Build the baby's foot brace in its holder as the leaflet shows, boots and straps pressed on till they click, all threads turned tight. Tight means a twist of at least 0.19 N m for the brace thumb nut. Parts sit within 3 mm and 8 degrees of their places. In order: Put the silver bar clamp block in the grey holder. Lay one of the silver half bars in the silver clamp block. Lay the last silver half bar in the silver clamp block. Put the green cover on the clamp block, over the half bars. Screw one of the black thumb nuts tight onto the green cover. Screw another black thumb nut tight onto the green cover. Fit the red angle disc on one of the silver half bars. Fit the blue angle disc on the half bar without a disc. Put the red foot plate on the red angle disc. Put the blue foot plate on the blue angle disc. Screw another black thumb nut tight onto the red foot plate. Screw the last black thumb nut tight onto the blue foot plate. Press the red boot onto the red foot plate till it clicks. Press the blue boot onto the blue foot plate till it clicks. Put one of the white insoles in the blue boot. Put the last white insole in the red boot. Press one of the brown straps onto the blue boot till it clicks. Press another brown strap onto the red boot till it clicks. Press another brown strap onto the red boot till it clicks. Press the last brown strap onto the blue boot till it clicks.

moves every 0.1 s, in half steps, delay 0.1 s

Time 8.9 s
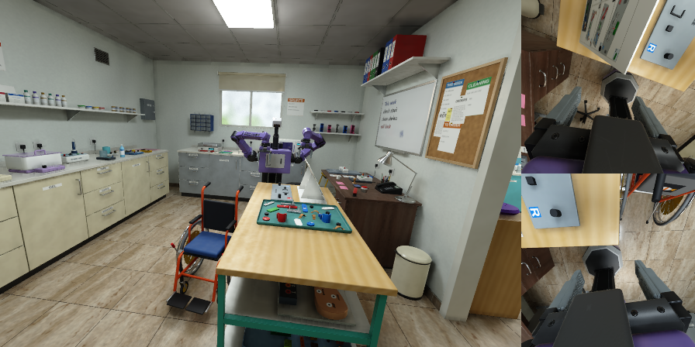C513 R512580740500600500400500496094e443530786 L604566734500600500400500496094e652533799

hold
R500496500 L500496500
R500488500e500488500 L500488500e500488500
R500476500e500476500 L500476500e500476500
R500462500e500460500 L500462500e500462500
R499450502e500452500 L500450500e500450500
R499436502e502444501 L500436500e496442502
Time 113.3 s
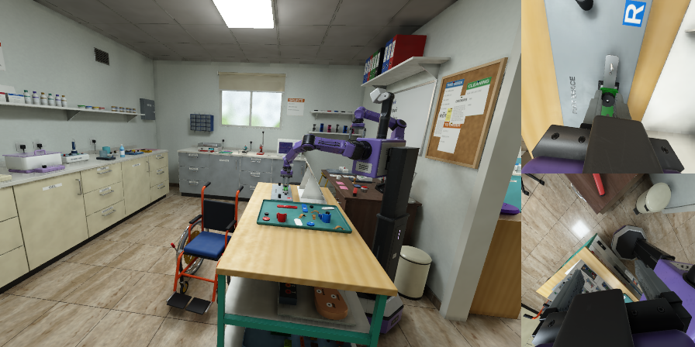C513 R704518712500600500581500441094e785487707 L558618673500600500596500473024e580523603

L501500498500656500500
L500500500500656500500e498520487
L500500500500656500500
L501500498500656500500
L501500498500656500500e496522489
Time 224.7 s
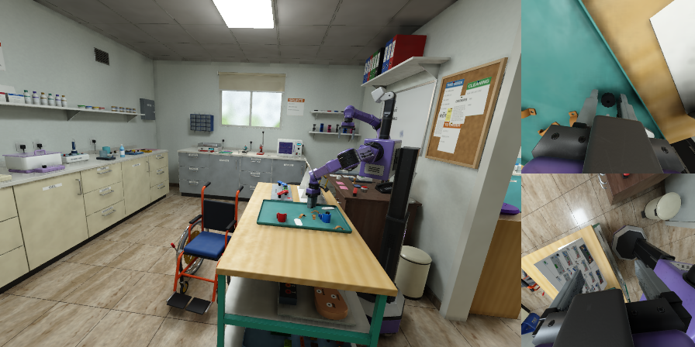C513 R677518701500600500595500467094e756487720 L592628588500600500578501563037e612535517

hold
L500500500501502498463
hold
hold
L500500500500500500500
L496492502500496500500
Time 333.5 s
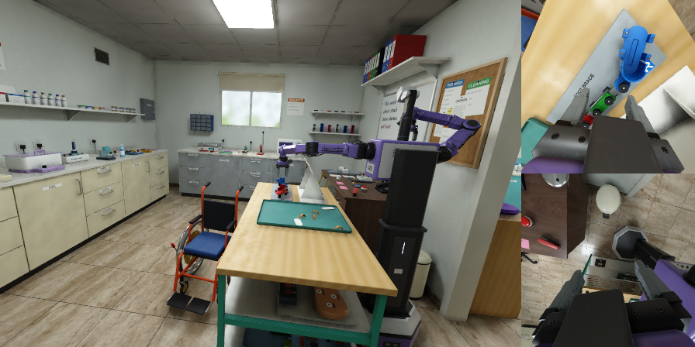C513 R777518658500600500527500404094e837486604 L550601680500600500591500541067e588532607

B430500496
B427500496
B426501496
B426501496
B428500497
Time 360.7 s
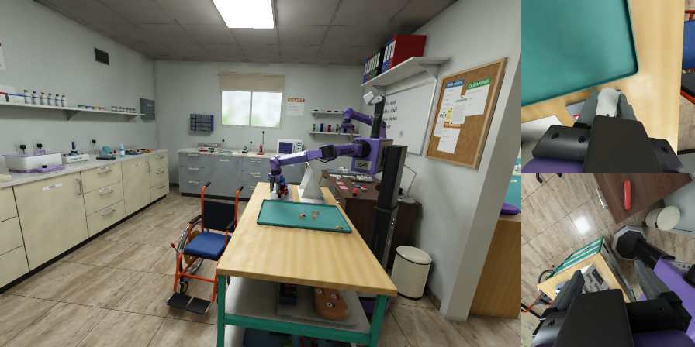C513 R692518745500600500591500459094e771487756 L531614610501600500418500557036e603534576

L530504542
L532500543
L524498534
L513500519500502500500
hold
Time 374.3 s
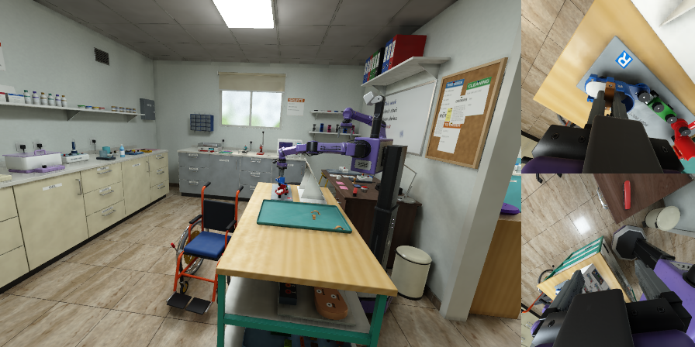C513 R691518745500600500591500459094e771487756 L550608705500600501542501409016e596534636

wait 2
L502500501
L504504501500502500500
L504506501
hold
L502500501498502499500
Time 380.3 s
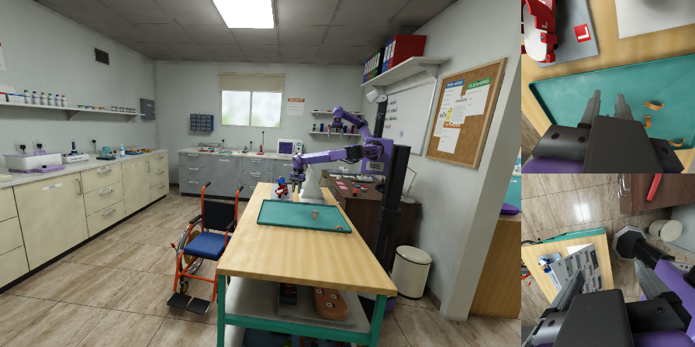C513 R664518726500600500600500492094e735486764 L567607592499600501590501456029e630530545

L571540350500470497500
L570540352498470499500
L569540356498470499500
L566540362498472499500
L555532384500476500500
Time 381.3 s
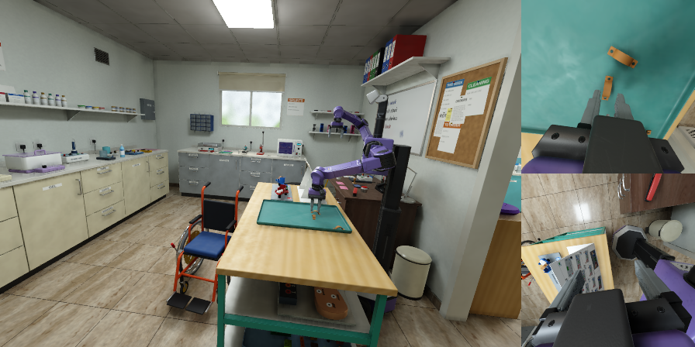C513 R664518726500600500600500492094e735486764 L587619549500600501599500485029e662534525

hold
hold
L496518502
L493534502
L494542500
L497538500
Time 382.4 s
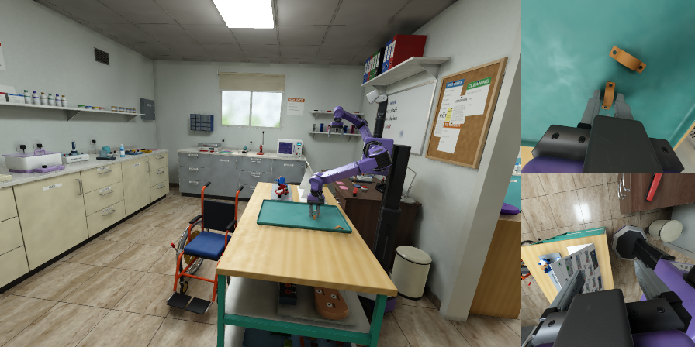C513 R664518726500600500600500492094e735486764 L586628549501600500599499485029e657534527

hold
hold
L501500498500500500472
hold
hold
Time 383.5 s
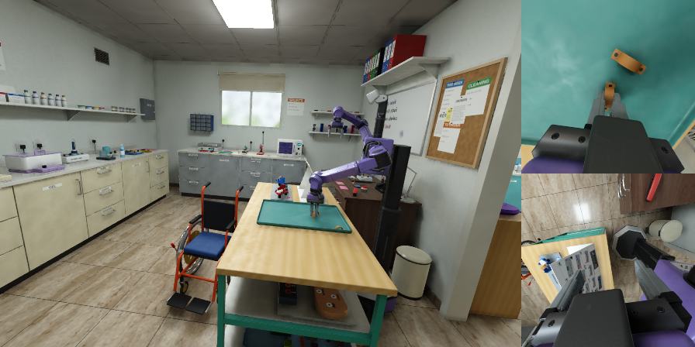C513 R664518726500600500600500492094e735486764 L585624552501600500599499489016e657534527

L440438612500456500500
L432444629500450500500
L428450636500446500500e405488555
L428454639500446500500e406488567
L428454639500446500500e402486574
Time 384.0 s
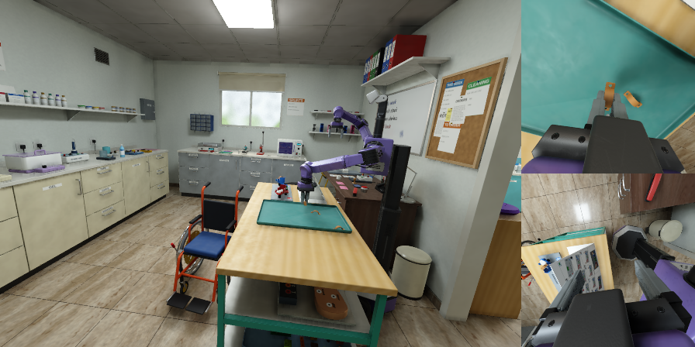C513 R664518726500600500600500492094e735486764 L573614573501600500598499518016e645532533

L428454639502446501500e406484585
L427454640502444501500e408484595
L427456640502444501500
L427456640500444500500
L428458639500446500500
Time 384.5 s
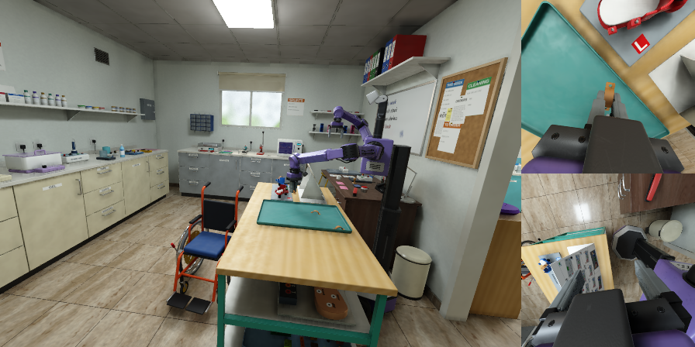C513 R664518726500600500600500492094e735487764 L559606600501600500585499553016e626530550

L429466637502446501500
L432478631502448501500
L444496608500458503500
L459508578500468503500
L476512543
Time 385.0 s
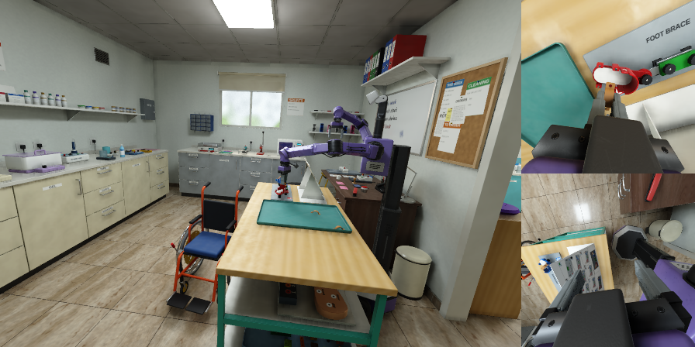C513 R664518726500600500600500492094e735487764 L546601625501600500562499578016e613527576

L489508519
hold
hold
hold
hold
L498514499e499512502
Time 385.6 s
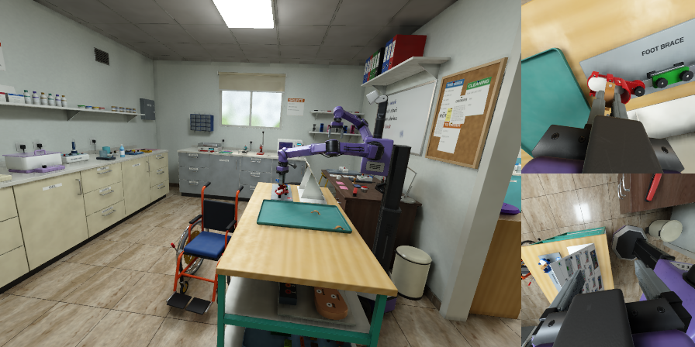C513 R664518726500600500600500492094e735487764 L544602629500600501557500582016e612528583

L500526497e497518503
L501536498e495524506
L501538498
L500528500
hold
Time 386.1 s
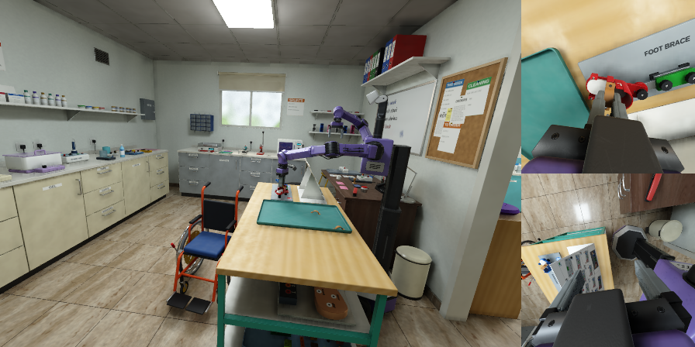C513 R664518726500600500600500492094e735487764 L544607629500600500558500582016e611531583

hold
hold
hold
hold
L500510500
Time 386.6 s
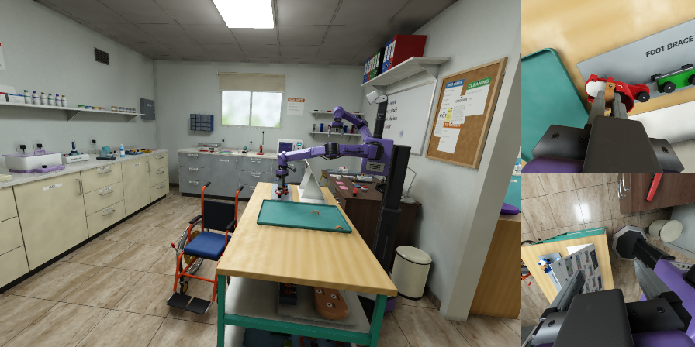C513 R664518726500600500600500492094e735487764 L544608629500600501558500582016e611532584

L500518500
L500524500
L500530500
L500532500
hold
L498530499
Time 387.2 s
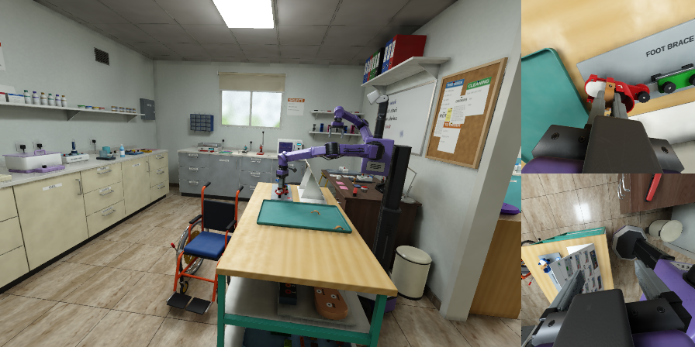C513 R665518726499600500600501492094e735487764 L544609629499600501557500582016e611532584

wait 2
L498518499
L498508499
L498498499
L498492499
L498490499
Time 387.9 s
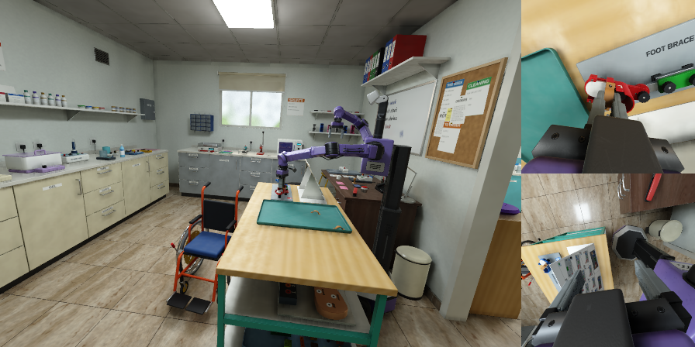C513 R664518726500600500600500492094e735487764 L544609629500600501558500582016e611532584

hold
hold
hold
hold
hold
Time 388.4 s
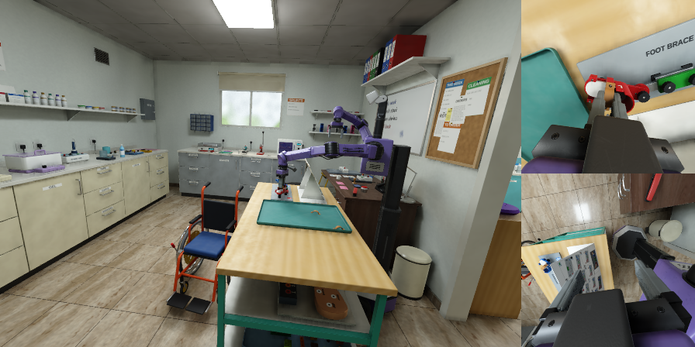C513 R664518726500600500600500492094e735487764 L544608629500600500558500582016e611531584

L500500500
L499504502
L499506502
hold
hold
L500500500500500500500
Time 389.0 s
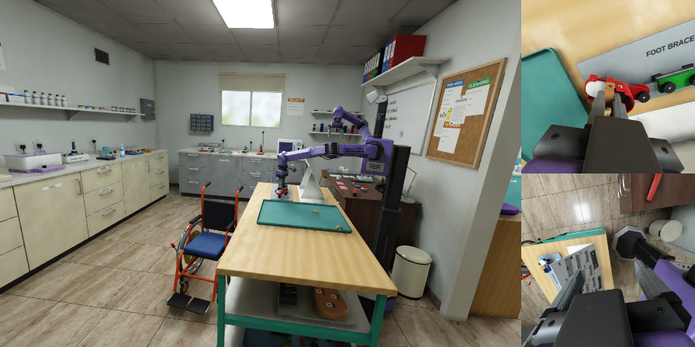C513 R664518726500600500600500492094e735487764 L544609629500600500558500582016e611531584

hold
hold
hold
L500500500500500500513
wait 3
L500490500
L500472500
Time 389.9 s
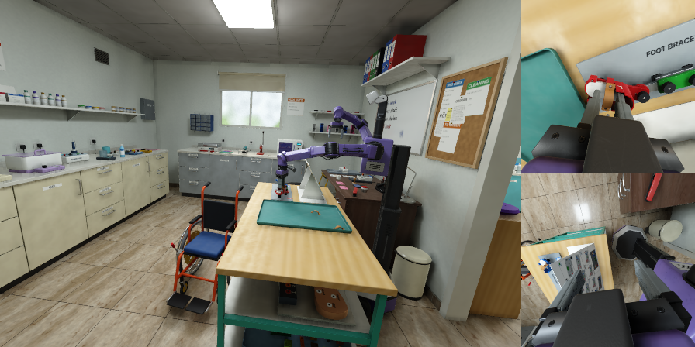C513 R664518726500600500600500492094e735487764 L544609629500600500558500582029e611531584

L505460478500498500500
L512456439500496500500e516476432
L524468399500494500500e528480397
L533486373500492500500e536492381
L542506359500492500500
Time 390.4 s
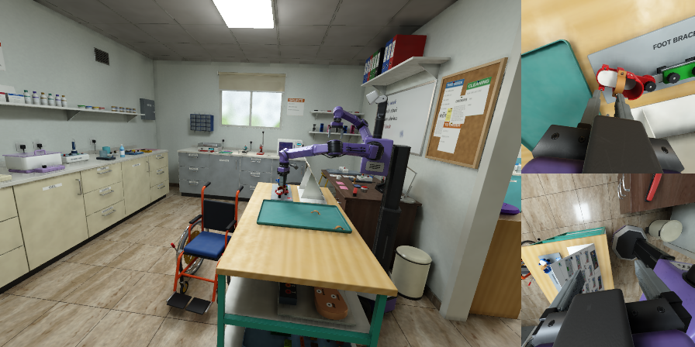C513 R664518726500600500600500492094e735487764 L546602617499600500555500583029e614527571

L552524357498492499500
L562534363500492497500
L574540371500492497500
L586540379501492498500
L598542386500492500500
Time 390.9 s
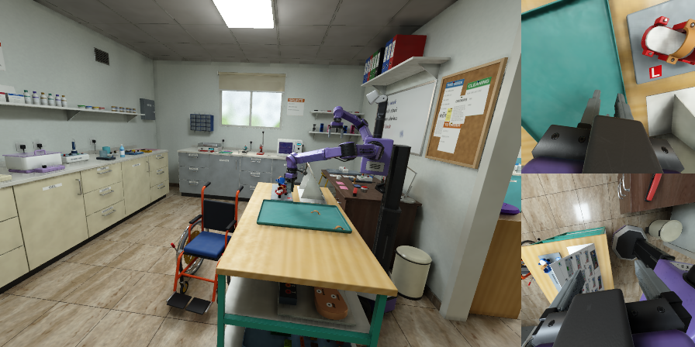C513 R663518726500600500600500492094e735486764 L557607593500600500551500586029e624528552

L609542398500492500500
L618540409498492499500
L624540420500492497500
L624538430500492497500
L611534442500492497500
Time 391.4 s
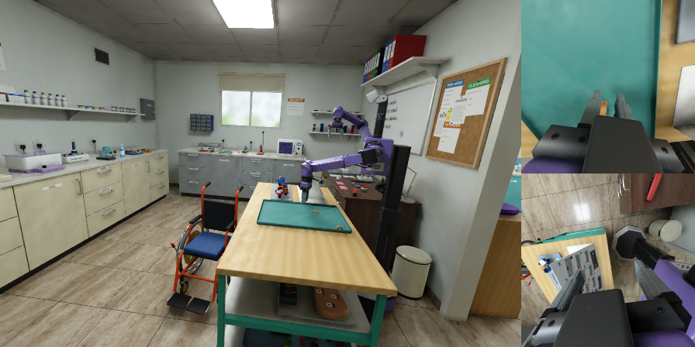C513 R664518726500600500600500492094e735486764 L579615573500600500546500589029e644532533

L589524455
L560516470498496499500
L533508483
L514504493
hold
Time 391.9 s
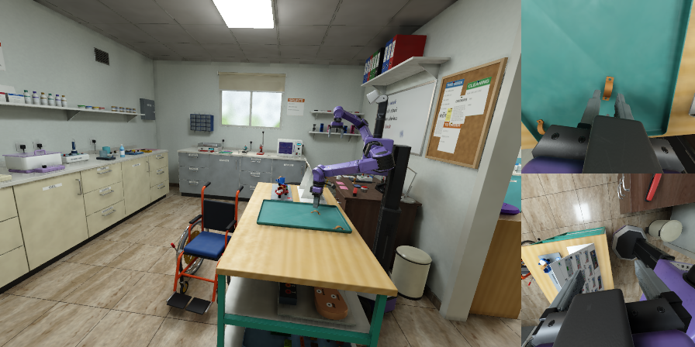C513 R664518726500600500600500492094e735486764 L593619566500600500543500590029e661537525

hold
hold
L501518498
L503536500
L503552500
L500552500
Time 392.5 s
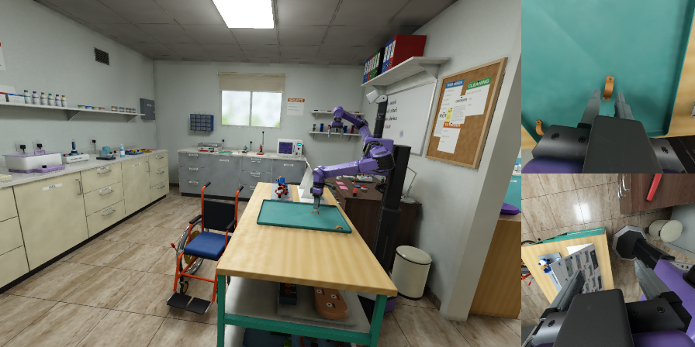C513 R664518726500600500600500492094e735486764 L593621566501600500543500590029e660536526

L500540500
L500522500502500501500
hold
hold
hold
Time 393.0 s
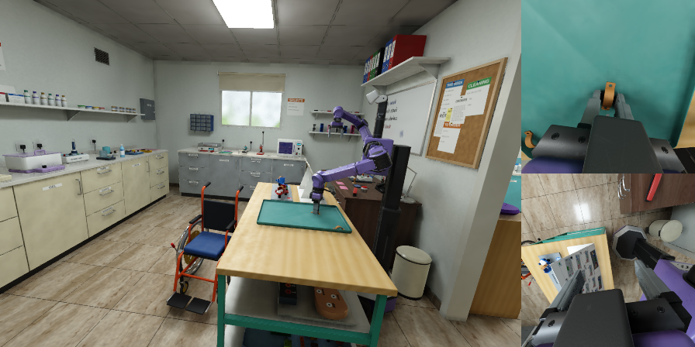C513 R664518726500600500600500492094e735486764 L593628566500600500543500590029e658536527

hold
L500500500500500500472
hold
hold
L500498500
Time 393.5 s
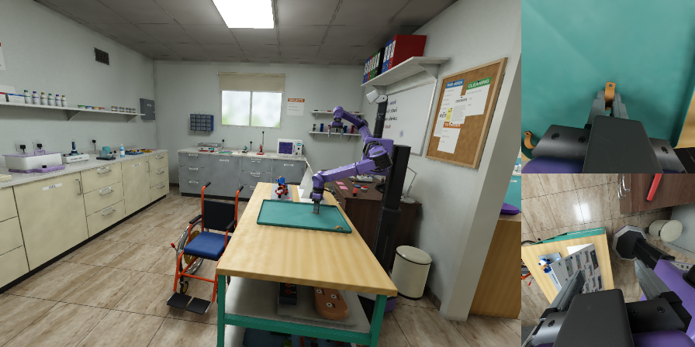C513 R664518726500600500600500492094e735486764 L594628566500600500543499590016e658536527

L496490505
L488474511
L471458531500502500500
L446446557500504500500
L422440581500506500500
L405440598500508500500
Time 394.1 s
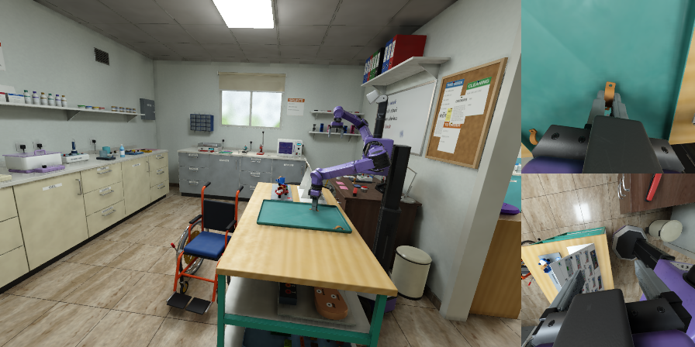C513 R664518726500600500600500492094e735486764 L589622571500600501544499590016e651535529

L396442606500508500500e386472571
L395444610500510500500e390472582
L395444613500510500500e395476592
L395444613
L395446613502508501500
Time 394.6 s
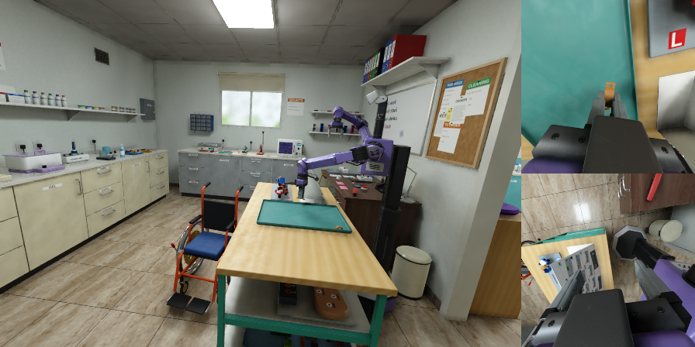C513 R663518726500600500600500492094e735487764 L570612589501600500549500587016e633530541

L395446613500508503500
L393450612500510503500
L396462608500508503500e432502640
L409478596500508503500
L429500576
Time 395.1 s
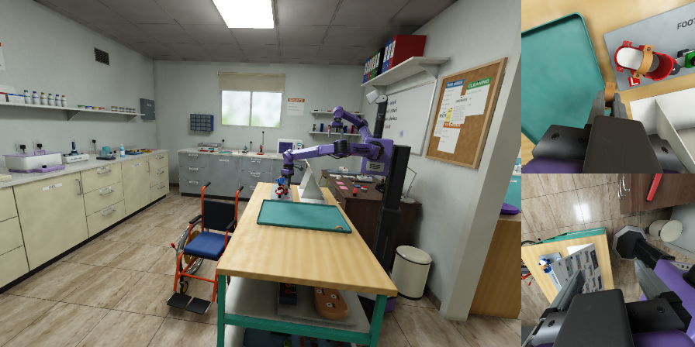C513 R664518726500600500600500492094e735486764 L549602611501600500554499584016e617526566

L454510550
L476510524502502501500
hold
hold
hold
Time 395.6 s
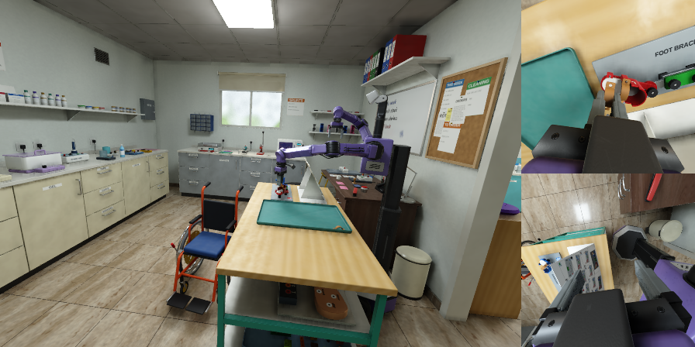C513 R663518726500600500600500492094e735486764 L540602622500600501556499583016e612529582

L498502499
hold
hold
L499504502
L497508500499502502500
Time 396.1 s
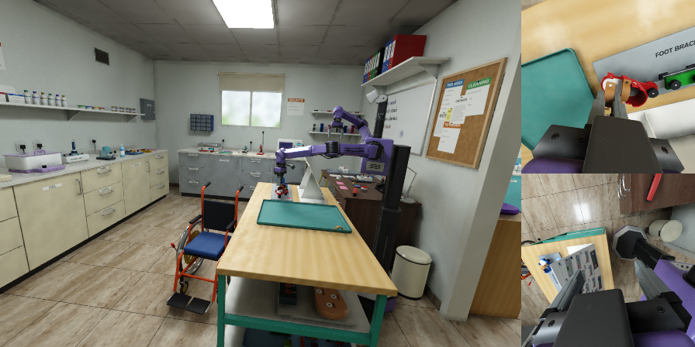C513 R664518726500600500600500492094e735486764 L540602622500600501556499583016e612530582

L499516502
L499524502
L499532502
L500536500
L500538500
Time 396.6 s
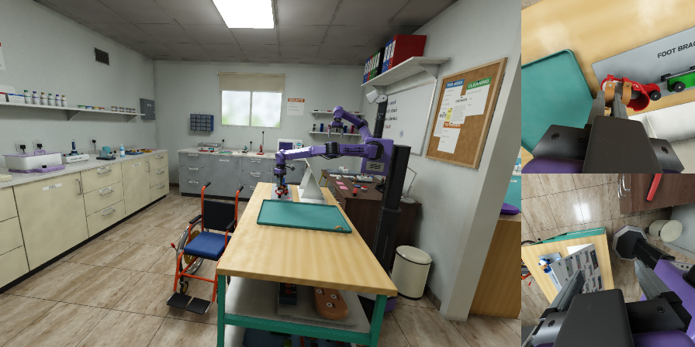C513 R664518726500600500600500492094e735486764 L539606622500600500557500582016e611531583

L500534500
L500524500
hold
hold
hold
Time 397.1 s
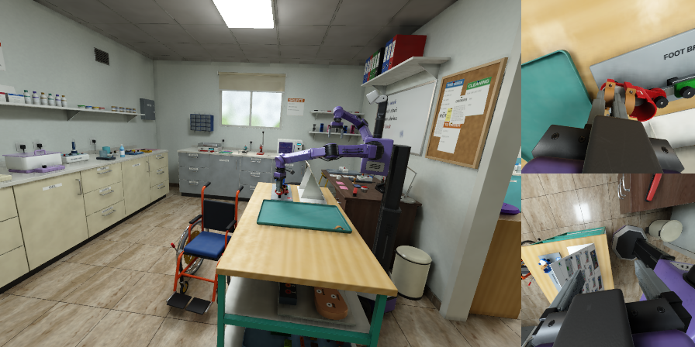C513 R664518726500600500600500492094e735486764 L539611622500600500557500582016e611534585

hold
L500510500
L500518500
L500524500
L500530500
hold
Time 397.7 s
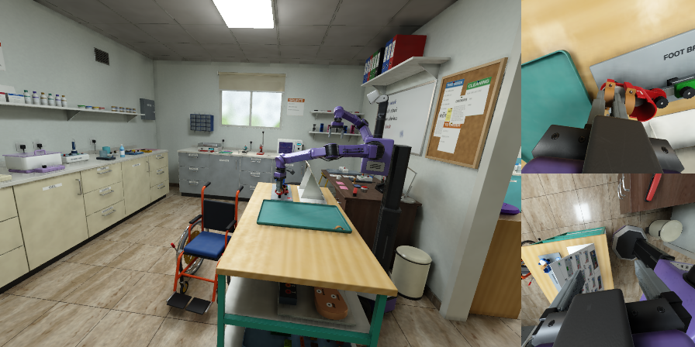C513 R665518726499600500600501492094e735486764 L539612622499600500557500582016e611534585

L500530500
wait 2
L498518499
L498506499
L498498499
L498492499
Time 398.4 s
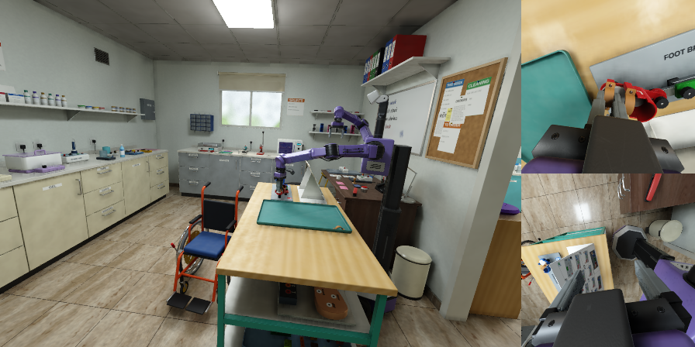C513 R664518726500600500600500492094e735486764 L539612622499600500557500582016e611534585

L500490500
hold
hold
hold
hold
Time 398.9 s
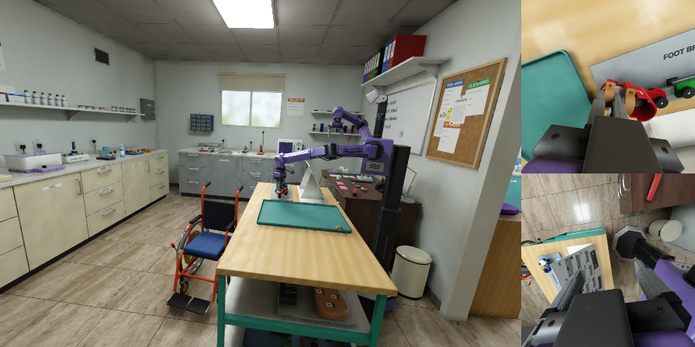C513 R664518726500600500600500492094e735486764 L539611622500600500557500582016e611533585

hold
L498502499
L500506500
hold
L500504500500502500500
hold
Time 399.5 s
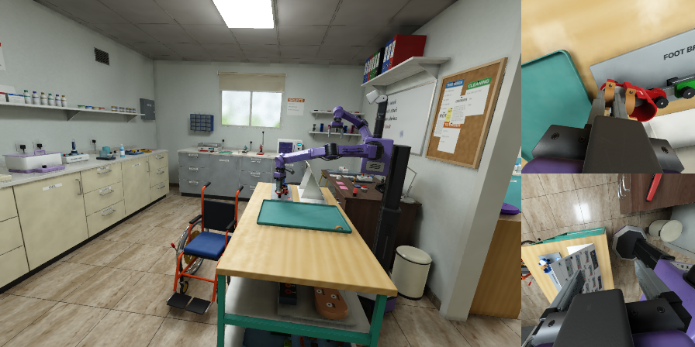C513 R664518726500600500600500492094e735486764 L539612622500600500557500582016e611533585

hold
hold
L500500500500500500510
L500500500500500500508
hold
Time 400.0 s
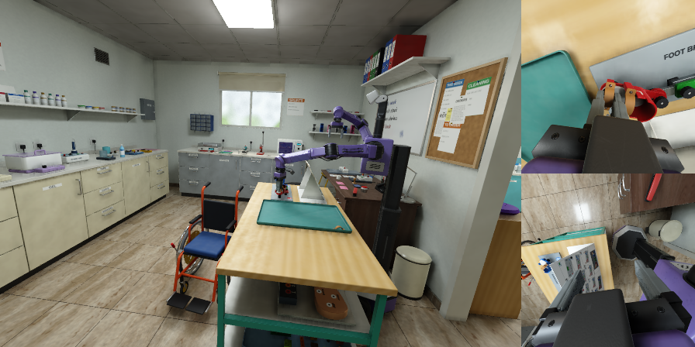C513 R664518726500600500600500492094e735486764 L539612622500600500557500582025e611533585

L500500500
L500496500
L500480500e501498493
L501460496500504500500
L507446477500522500500
L515442452500544500500
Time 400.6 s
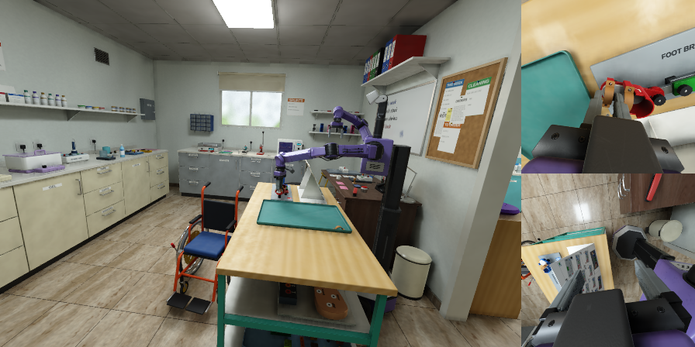C513 R664518726500600500600500492094e735487764 L539608622500600500558500581024e611533584

L525458419500574500500
L536480391500598500500e533492388
L541502372498614499500e542506383
L545512365498622499500e554514383
L551520361498624499500
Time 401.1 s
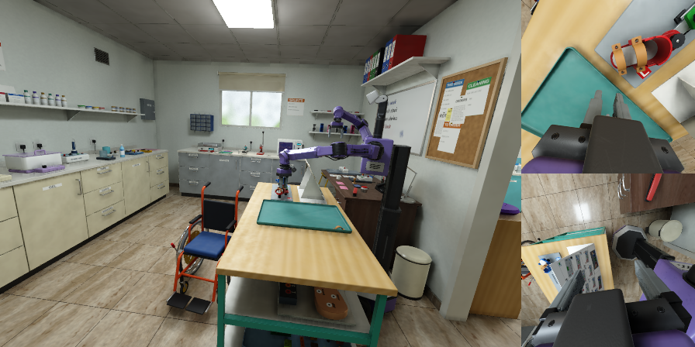C513 R664518726500600500600500492094e735487764 L545603604500600500593500538024e616529567

L556522358500624500500
L563524359500620500500
L567524357500616500500
L574524358498610499500
L579524362498604499500
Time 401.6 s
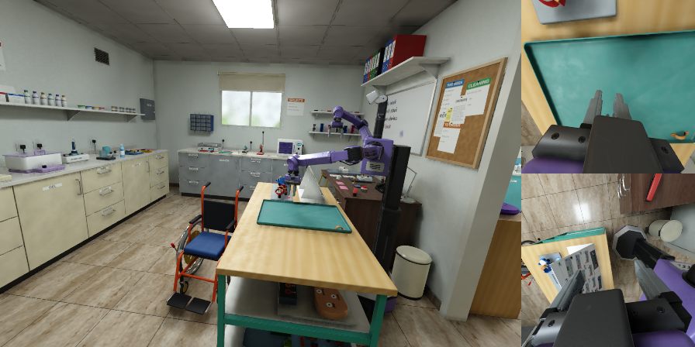C513 R664518726500600500600500492094e735487764 L556607576499600500591501458024e630532545

L585524365498594499500
L591524370500586500500
L598524373500576500500
L603522377501568498500e611498445
L607522381500560497500
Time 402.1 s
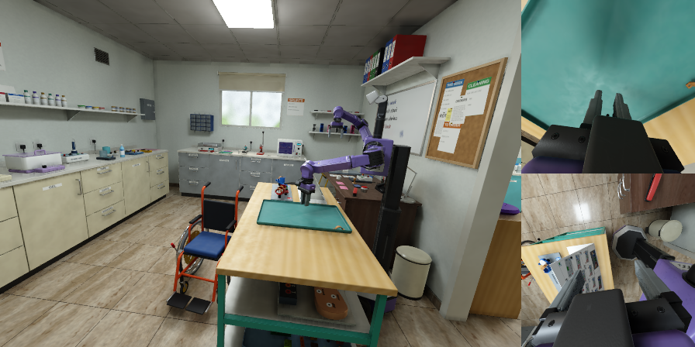C513 R664518726500600500600500492094e735487764 L574612550499600500550501413024e650533530

L610522384498552499500
L614522389498544499500
L618522393500538500500
L617522398500532500500
L613520405500528500500
